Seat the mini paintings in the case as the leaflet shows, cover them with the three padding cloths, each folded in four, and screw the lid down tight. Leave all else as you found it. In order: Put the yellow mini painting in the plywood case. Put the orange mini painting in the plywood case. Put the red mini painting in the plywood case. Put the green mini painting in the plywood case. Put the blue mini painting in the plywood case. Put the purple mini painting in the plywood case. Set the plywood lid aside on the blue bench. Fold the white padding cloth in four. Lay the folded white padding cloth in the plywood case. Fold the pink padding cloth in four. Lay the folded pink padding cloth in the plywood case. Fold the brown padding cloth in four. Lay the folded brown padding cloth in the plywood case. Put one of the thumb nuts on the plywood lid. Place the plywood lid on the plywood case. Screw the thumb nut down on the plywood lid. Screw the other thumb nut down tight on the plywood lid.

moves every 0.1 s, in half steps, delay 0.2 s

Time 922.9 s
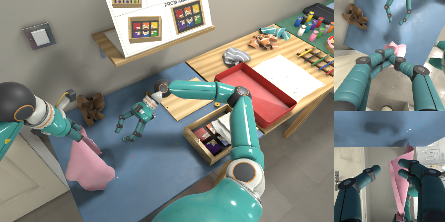C551 R464678370435549442567501426034t500474646i512525646m488525647e576656398 L440626338510593537580515441000t500506643i512501646m488498646e399619271

R489500490497500503500
R478500479494500506500e484530503
R468502471492500505500
R462502465493500508500
R457502461495500507500
R455504460496500505500
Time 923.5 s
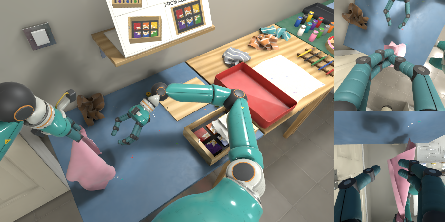C551 R460678366434544440567500426034t500474646i512525646m488525647e572661399 L440626338510593537580515441000t500506643i512501646m488498646e399619271

R455502460497500503500e453502500
R458502463e456494499
R462502469e465496498
R469504474e469498497
R476504478e475498497
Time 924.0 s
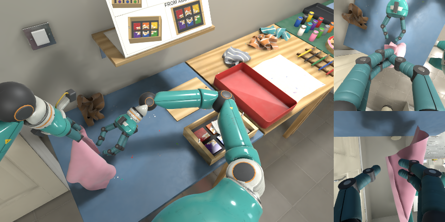C551 R448679355432540438567500426034t500474646i512525646m488525647e560663399 L440626338510593537580515441000t500506643i512501646m488498646e399619271

R479502482e475496497
hold
R497502497
hold
hold
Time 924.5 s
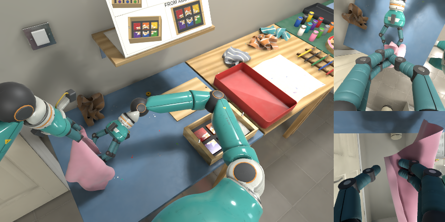C551 R441680350432540438567500426034t500474646i512525646m488525647e554662398 L440626338510593537580515441000t500506643i512501646m488498646e399619271

hold
hold
hold
hold
hold
hold
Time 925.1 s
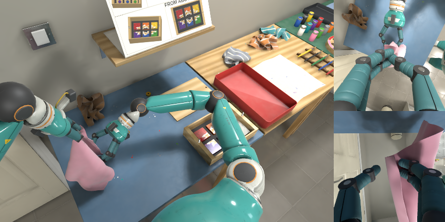C551 R441680350432540438567500426034t500474646i512525646m488525647e554662398 L440626338510593537580515441000t500506643i512501646m488498646e399619271

hold
hold
hold
hold
hold
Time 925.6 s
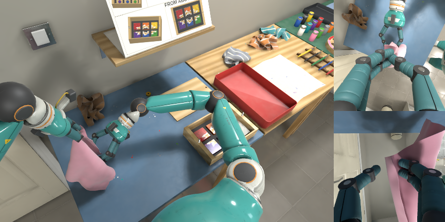C551 R441680350432540438567500426034t500474646i512525646m488525647e554662398 L440626338510593537580515441000t500506643i512501646m488498646e399619271

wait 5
Rt500505500i500496500m500495500
hold
Rt500505500i500496500m500495500
Rt500505500i500496500m500495500
Rt500505500i500496500m500495500
Rt500505500i500496500m500495500
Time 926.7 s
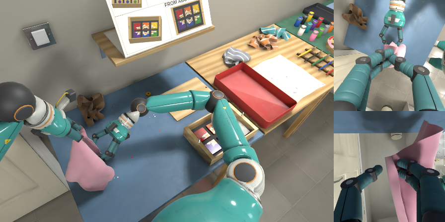C551 R441680350432540438567500426026t500479646i512522646m488521647e554662398 L440626338510593537580515441000t500506643i512501646m488498646e399619271

Rt500505500i500496500m500494500
Rt500505500i500496500m500495500
Rt500505500i500496500m500494500
Rt500505500i500496500m500494500
Rt500505500i500496500m500494500
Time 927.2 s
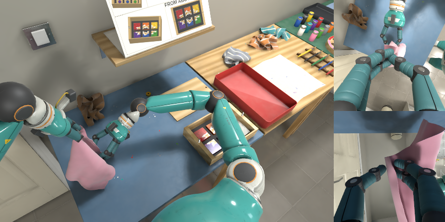C551 R441680350432540438567500426012t500486646i512516646m488513647e554662398 L440626338510593537580515441000t500506643i512501646m488498646e399619271

Rt500505500i500496500m500494500
Rt500505500i500496500m500494500
Rt500505500i500496501m500494500
Rt500506499i500495500m500494499
Rt500506499i500494500
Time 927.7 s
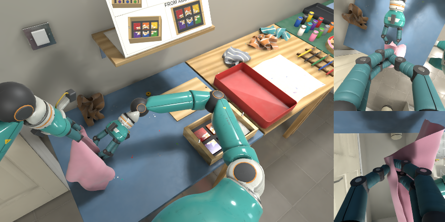C551 R441679350432540438567500426000t500493646i512511646m488506647e554662398 L440626338510593537580515441000t500506643i512501646m488498646e399619271

Rt500503498i500493499m500495498
Ri500493499
Rt500503498i500492499
Rt500512495i500493497m500491496
Rt500521490i500487493m500484492
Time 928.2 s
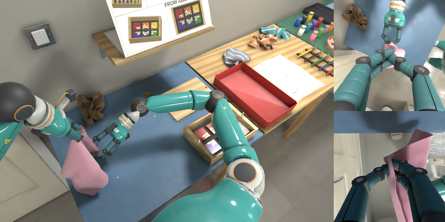C551 R441679350432540438567500426000t500492647i512507648m488505648e554662398 L440626338510593537580515441000t500506643i512501646m488498646e399619271

Rt500529484i500481489m500478488
Rt500528483i500481489
hold
Rt500526484
R500500500
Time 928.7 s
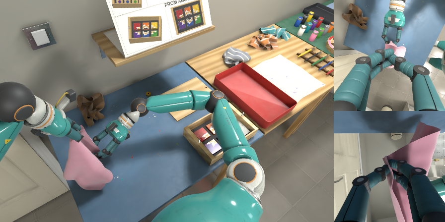C551 R441679350432539438567500426000t500495646i512505647m488503647e554662398 L440626338510593537580515441000t500506643i512501646m488498646e399619271

hold
hold
hold
hold
hold
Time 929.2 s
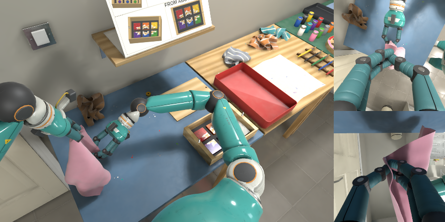C551 R441679350432540438567500426000t500495646i512505647m488503647e554662398 L440626338510593537580515441000t500506643i512501646m488498646e399619271

hold
hold
hold
hold
hold
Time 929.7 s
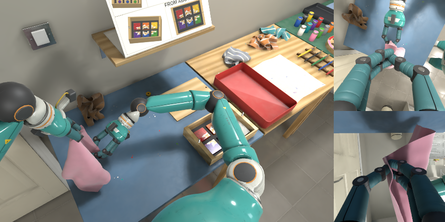C551 R441679350432540438567500426000t500495646i512505647m488503647e554662398 L440626338510593537580515441000t500506643i512501646m488498646e399619271

hold
hold
hold
hold
hold
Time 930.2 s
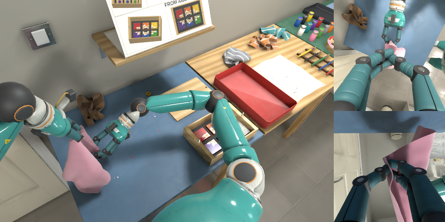C551 R441679350432540438567500426000t500495646i512505647m488503647e554662398 L440626338510593537580515441000t500506643i512501646m488498646e399619271

hold
hold
hold
hold
hold
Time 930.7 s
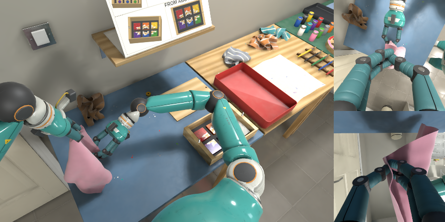C551 R441679350432539438567500426000t500495646i512505647m488503647e554662398 L440626338510593537580515441000t500506643i512501646m488498646e399619271

hold
hold
hold
hold
hold
